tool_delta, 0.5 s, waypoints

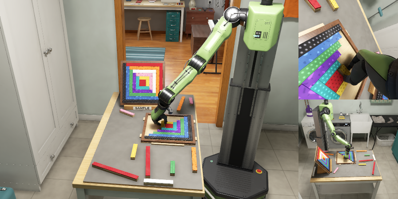R 80 905 1399, 40 85 35, -91 40 9, 7, tips 15 32 124, 15 63 125, 6 45 63, -10 43 56. Base. Camera 946, 0 47 88, 100 0 0

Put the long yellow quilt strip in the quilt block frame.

R500500500500500500503t500497500i500502500m500500500r500500500 B500500500
